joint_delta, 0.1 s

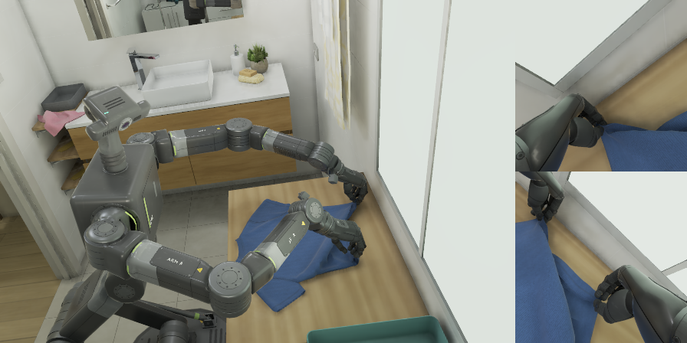R joints 84 27 -81 81 48 -63 51, 650 -92 48, 6 1 -100, 99 16 6, 3, tips 16 40 122, 21 57 124, 4 59 125, -13 61 122, -27 63 110. L joints 90 19 -92 52 63 -54 43, 726 151 26, 0 0 -100, -100 -1 0, 0, tips 9 -49 121, 18 -55 126, 2 -57 127, -12 -47 122, -28 -50 109. Torso joints 221. Base. Camera 483 -994 961, -5 83 -55, 99 -3 -14

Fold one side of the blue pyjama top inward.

R501499500500500499500509t499493502i500503501m500502502r500500500l500501500 Lt510478488i502520491m503512495r500500500l500500500 B500500500
